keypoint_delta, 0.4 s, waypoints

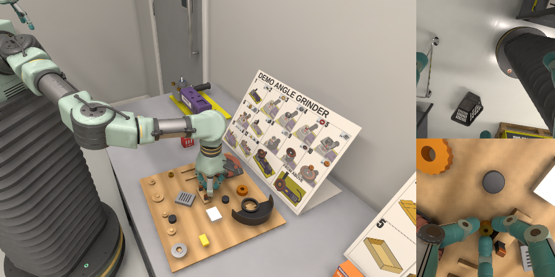R 7 637 577, 0 100 0, -89 0 -45, 18, tips 0 -17 147, 15 9 147, -15 8 147. L -834 325 1235, 0 100 0, 95 0 -31, 142, tips 0 82 147, 71 -41 147, -71 -41 147. Base. Camera 663, 0 61 79, 100 0 0

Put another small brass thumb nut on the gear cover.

R499498500485499491516499507t500507498i492495496m509495496 L500500500500500500500500500 B500500500
